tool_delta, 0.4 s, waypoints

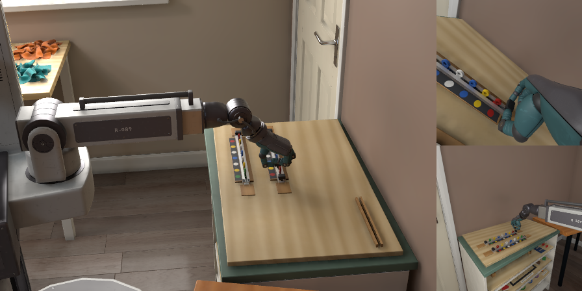R 145 955 1519, 2 100 2, 100 -2 5, 4, tips 17 31 104, 18 63 105, 7 35 84, -9 31 76, -18 32 68. Base. Camera 1793, -2 50 87, 100 3 0

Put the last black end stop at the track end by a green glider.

R499500500500500500498t500501499i501498499m500500499r500500499l501500501 B440504499
